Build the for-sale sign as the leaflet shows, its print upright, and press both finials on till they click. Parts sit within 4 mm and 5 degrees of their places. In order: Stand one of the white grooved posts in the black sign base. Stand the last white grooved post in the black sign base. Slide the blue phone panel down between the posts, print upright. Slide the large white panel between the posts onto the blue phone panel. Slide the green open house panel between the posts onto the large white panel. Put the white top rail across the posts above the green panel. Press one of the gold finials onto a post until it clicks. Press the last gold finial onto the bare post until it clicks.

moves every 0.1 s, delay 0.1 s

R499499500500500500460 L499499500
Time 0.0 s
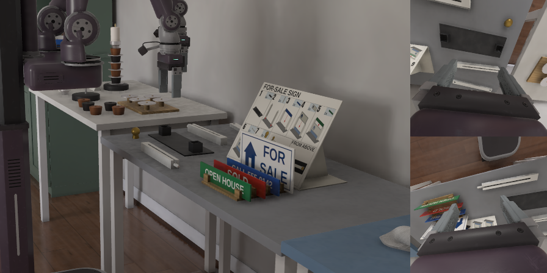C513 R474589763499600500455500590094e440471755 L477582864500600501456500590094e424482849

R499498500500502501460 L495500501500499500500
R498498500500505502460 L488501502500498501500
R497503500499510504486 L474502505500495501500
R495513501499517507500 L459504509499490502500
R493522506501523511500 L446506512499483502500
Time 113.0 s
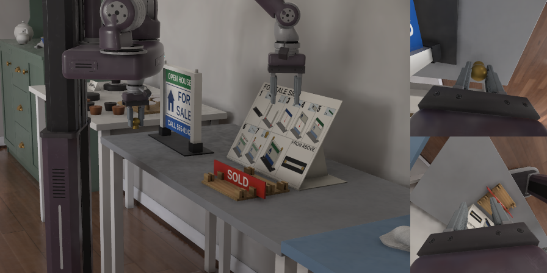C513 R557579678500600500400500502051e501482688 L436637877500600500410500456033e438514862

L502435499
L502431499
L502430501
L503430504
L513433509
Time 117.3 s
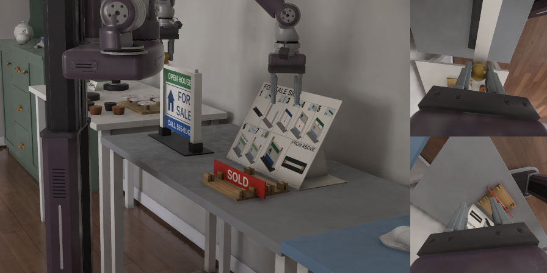C513 R557579679500600500400500502051e501482688 L464576889500600499410499456033e457466843

hold
hold
hold
L499501499499500500527
hold
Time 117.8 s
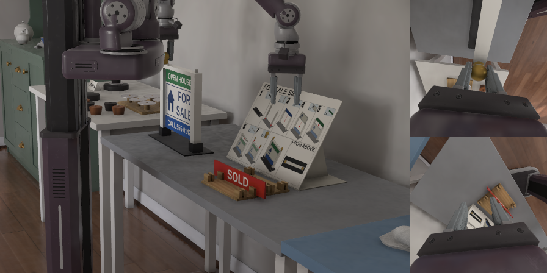C513 R557580678500600500400500502051e501482688 L464576888500600499410500456033e457466843

hold
L499499499
hold
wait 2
L499493499
L499485499
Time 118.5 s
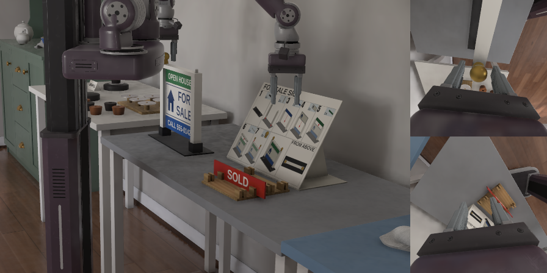C513 R557579678500600500400500502051e501482688 L464576888500600498410499456060e457467843

L499474498
L501466495
L509461486
L519461475
L532468466
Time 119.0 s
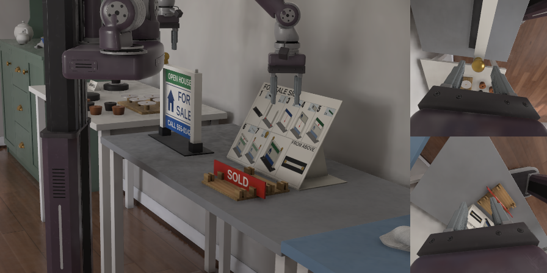C513 R557579678500600500400500502051e501482688 L465563886500600499410499456060e456459835

L543479462500500500500
L552495466
L557508473
L558522483
L557532491
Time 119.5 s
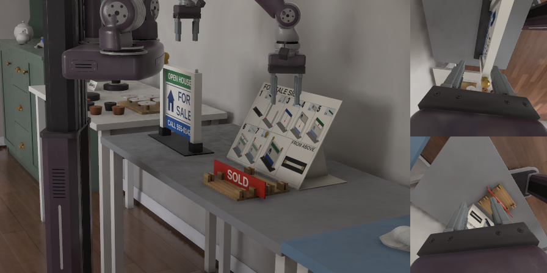C513 R557580678500600500400500502051e501482688 L488555870499600500410499456060e465454823

L554538497
L551542501
L549545504
L547546507
L545548508501500499500
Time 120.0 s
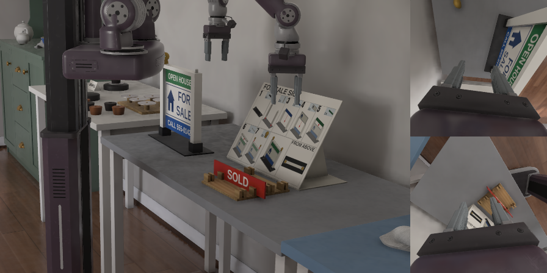C513 R557580678500600500400500502051e501481688 L516575870499600499410498456060e484468833

L543550507
L541550506
L540548504501500498500
L537546500
L535544495
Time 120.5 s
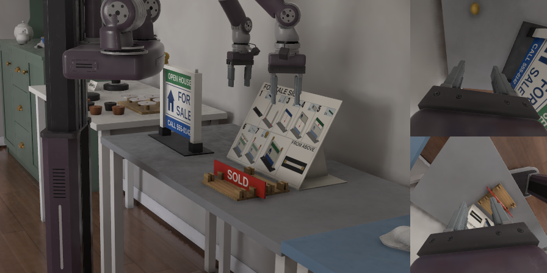C513 R557580678500600500400500502051e501481688 L539600874499600499410498456060e502494840

L533543486
L532541475
L526533459
L519525446
L510519446
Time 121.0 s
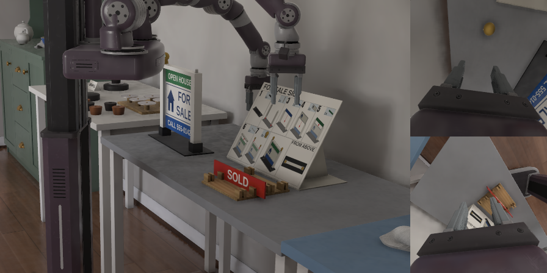C513 R557580678500600500400500502051e501481688 L556621864499600499410499456060e513517835

L503519455
L500520472
L499520487
L500514497
L499507500
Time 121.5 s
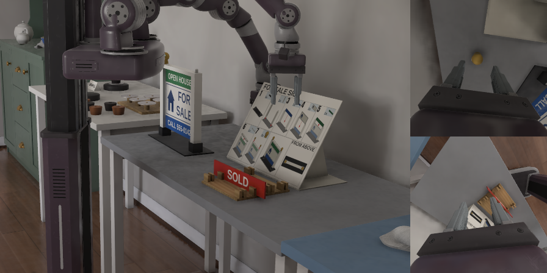C513 R557580678500600500400500502051e501481688 L559632845500600500410500456060e518521826

L499502500
hold
hold
hold
L499504500
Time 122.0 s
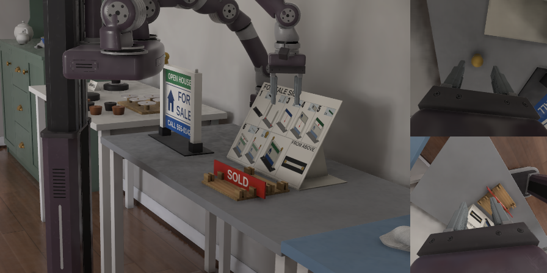C513 R557580678500600500400500502051e501481688 L559634845500600500410500456060e518523826

L499509501
L499517502501501500500
L501522502501501499500
L500525501
L499523500
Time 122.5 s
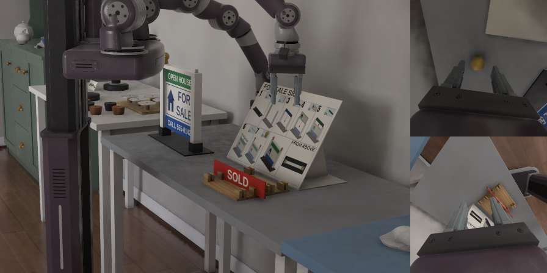C513 R557580678500600500400500502051e501481688 L559641846500600500410500457060e518531826

L499518500
L500512500
L500505500
hold
hold
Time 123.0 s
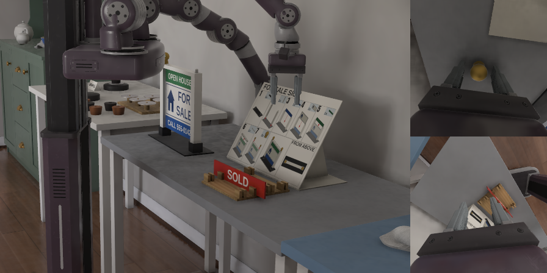C513 R557580678500600500400500502051e501481688 L559650846500600500410500457060e517540825

hold
L499499499500500500460
L499499499500500500460
L499499500500500500461
hold
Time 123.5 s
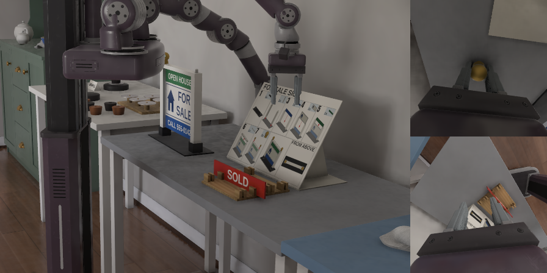C513 R557580678500600500400500502051e501481688 L559649846501600500410501457034e517540825

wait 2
L499496499
L499493499
L499492499
L498492499
L499485500
